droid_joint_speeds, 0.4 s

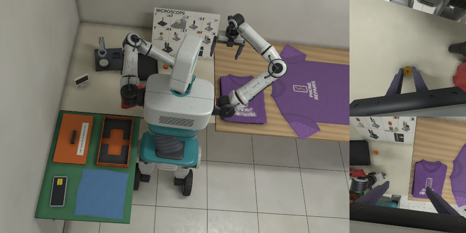R joints 152 43 -122 102 -46 97 -131, 377 -227 362, 0 0 -100, 0 -100 0, 128. L joints 96 10 -112 111 -92 68 126, 325 -1 13, 0 0 -100, -43 90 0, 31. Torso joints 338. Base. Camera -817 94 1789, 48 -5 -88, 8 -99 10

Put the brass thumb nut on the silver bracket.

[0.00, 0.00, 0.00, 0.00, 0.00, 0.00, 0.00, 0.00, 0.07, 0.03, 0.07, 0.04, 0.09, 0.06, -0.02, 1.00, 0.000, 0.000, 0.000, 0.000]
